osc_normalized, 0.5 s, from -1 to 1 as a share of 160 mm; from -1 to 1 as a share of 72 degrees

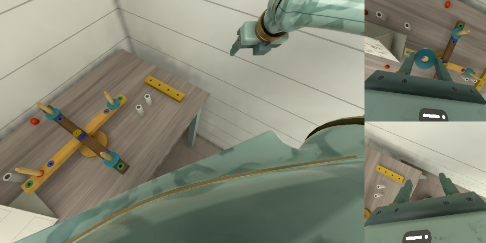R 413 -381 316, 47 -17 -86, -35 -94 -1, 68. L 409 381 301, 20 18 -96, 64 -77 -1, 50. Base. Camera 100 -27 638, 43 -18 -89, -39 -92 0

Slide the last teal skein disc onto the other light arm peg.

[0.000, 0.000, 0.000, 0.000, 0.000, 0.000, -0.24, 0.000, 0.000, 0.000, 0.000, 0.000, 0.000, 0.26, 0.164, -0.221, 0.051]
